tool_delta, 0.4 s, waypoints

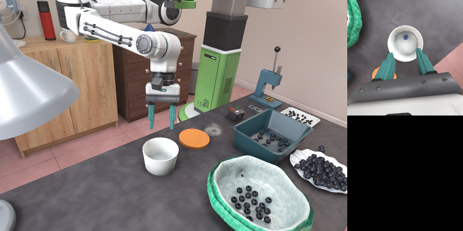R -12 365 539, 2 96 -30, -100 0 -4, 50. Camera 509, 3 52 85, 100 -7 0

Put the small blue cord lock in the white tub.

R500500488500500500500
